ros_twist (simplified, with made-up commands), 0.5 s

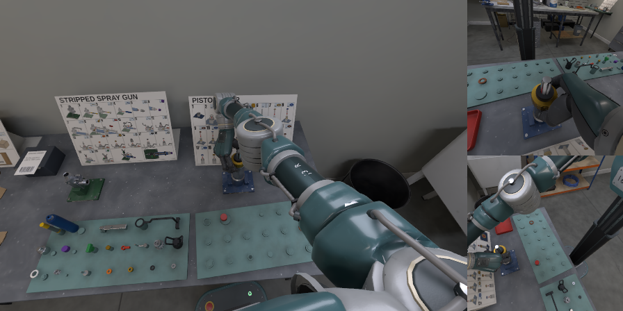R 514 -141 144, -35 -36 -86, -72 69 0, 37, tips 16 21 124, 25 72 125, 7 73 125, -10 43 56, -22 42 51. Base. Head -15 55. Camera 123 -20 783, 55 -15 -82, -26 -97 0

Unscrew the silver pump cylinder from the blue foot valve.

twist: {linear: {x: -0.001, y: 0.001, z: -0.003}, angular: {x: 0.01, y: 0.00, z: 0.98}}
gripper: {position: 0.021}
thumb: {thumb_x: 0.000, thumb_y: 0.000, thumb_z: 0.000}
index: {index_x: -0.001, index_y: -0.003, index_z: -0.002}
middle: {middle_x: 0.001, middle_y: -0.002, middle_z: -0.001}
ring: {ring_x: 0.000, ring_y: 0.000, ring_z: 0.000}
little: {little_x: 0.000, little_y: 0.000, little_z: 0.000}
cmd_vel: {linear: {x: 0.000, y: 0.000}, angular: {z: 0.000}}
head: {pan: 0.00, tilt: 0.00}
